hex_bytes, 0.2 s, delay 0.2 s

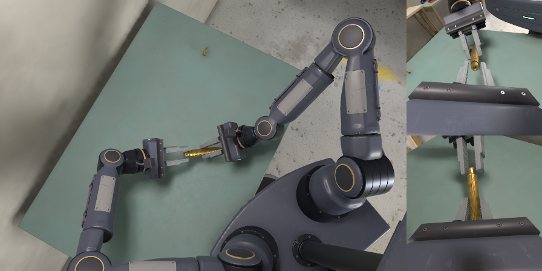R 8 1144 213, -80 56 -19, -23 0 97, 22. L -59 1113 199, 87 45 21, 4 36 -93, 24. Base. Camera 1212, 0 97 22, 100 0 0

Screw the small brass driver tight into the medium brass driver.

800800800800800800FFF8027FA7FF8027F72ABC7B800800800
